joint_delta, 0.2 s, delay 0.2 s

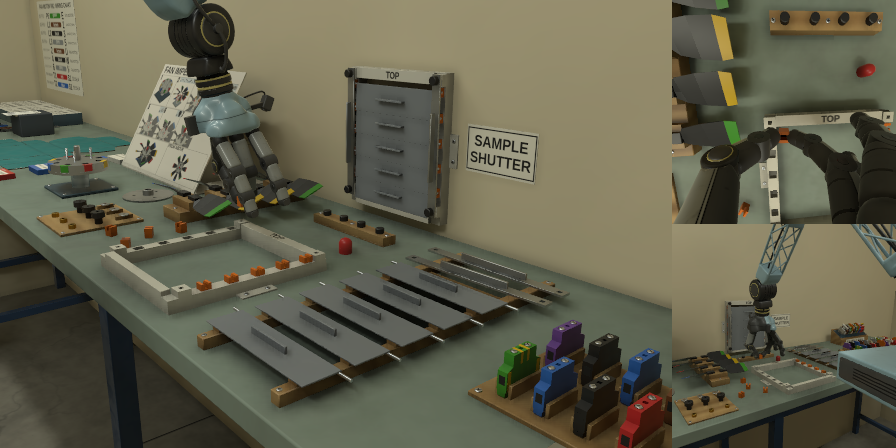R joints -54 34 -28 115 17 27 100, 614 291 939, 19 -4 -98, 9 -99 6, 8, tips 0 -17 175, 30 95 176, 0 14 177, -30 94 176. Torso joints 523. Camera 214 -790 1225, 46 84 -29, 88 -48 0

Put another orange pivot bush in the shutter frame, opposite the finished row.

R509520538514512460471492t500511496i500500500m500484494r500500500
